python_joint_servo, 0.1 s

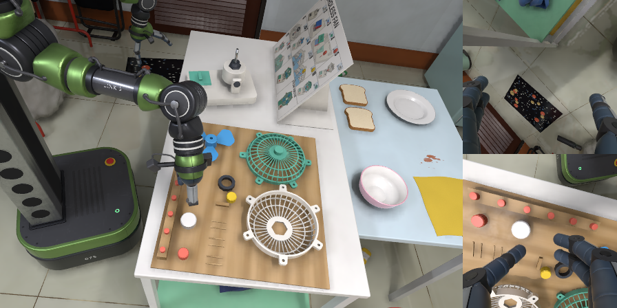R joints 36 -4 99 -31 -76 -120, 365 -489 907, 0 6 -100, 6 100 6, 36, tips 0 -27 145, 12 26 147, -12 26 147. L joints 14 1 62 0 -80 1, 420 307 720, 37 11 -92, -89 -25 -39, 126, tips 0 75 145, 12 -74 147, -12 -74 147. Torso joints 776. Base. Camera 258 -885 1578, 28 55 -79, 94 -32 11
right.servo_j([0.630, -0.068, 1.729, -0.550, -1.320, -2.096])
right.gripper.move(0.036)
right.move_thumb(0.000, -0.027, 0.145)
right.move_index(0.012, 0.026, 0.147)
right.move_middle(-0.012, 0.026, 0.147)
left.servo_j([0.247, 0.011, 1.084, 0.006, -1.396, 0.024])
left.gripper.move(0.126)
left.move_thumb(0.000, 0.075, 0.145)
left.move_index(0.012, -0.074, 0.147)
left.move_middle(-0.012, -0.074, 0.147)
torso.move(0.776)
base.move(0.000, 0.000, 0.000)

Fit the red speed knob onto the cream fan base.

right.servo_j([0.779, 0.022, 1.592, -0.569, -1.286, -2.054])
right.gripper.move(0.035)
left.servo_j([0.246, 0.011, 1.084, 0.005, -1.396, 0.026])
